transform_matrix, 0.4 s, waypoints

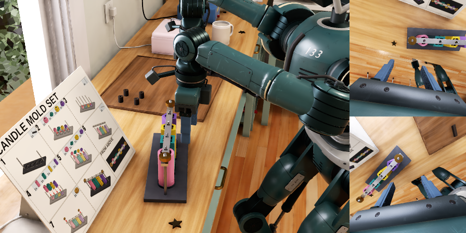R 405 -87 222, 0 1 -100, -74 -67 0, 70. L 483 172 225, 1 0 -100, -45 -89 0, 70. Base. Camera 733 1017 786, -21 -83 -51, -97 24 0
right matrix: 0.674 -0.739 0.000 0.405 -0.739 -0.674 0.007 -0.087 -0.005 -0.005 -1.000 0.222; gripper: 0.070
left matrix: 0.891 -0.454 0.007 0.483 -0.454 -0.891 -0.003 0.172 0.007 -0.001 -1.000 0.225; gripper: 0.070
base: 0.000 0.000 0.000

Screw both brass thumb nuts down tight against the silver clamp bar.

done
